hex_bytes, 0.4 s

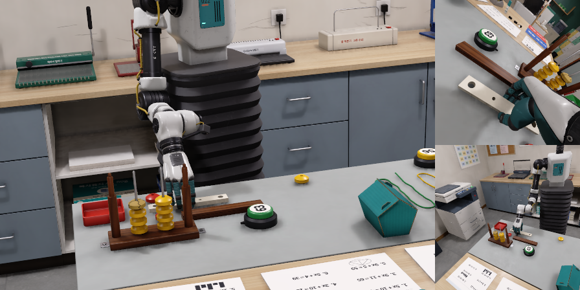R -125 776 1834, 5 100 1, 23 -1 -97, 28, tips 16 23 124, 21 66 125, 4 66 125, -12 66 121, -28 62 109. Base. Camera 1590, -2 32 95, 100 6 0

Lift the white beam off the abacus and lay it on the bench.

80080080080080080084980273980F8028CA80D7FF8A980080289F8017FE8BA800800800800
